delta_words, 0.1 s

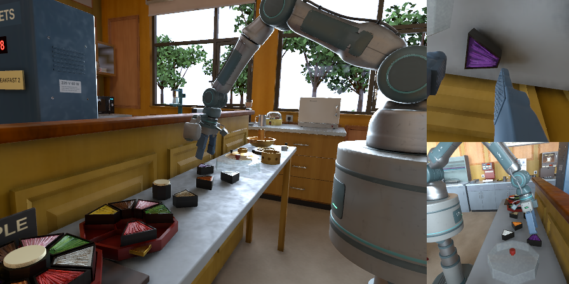R -49 225 1068, -22 96 16, -56 1 -83, 68. Base. Camera 309, 0 15 99, 100 -3 0

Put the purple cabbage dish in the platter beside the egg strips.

R down 9 away 1 tipaway 0 B500500500
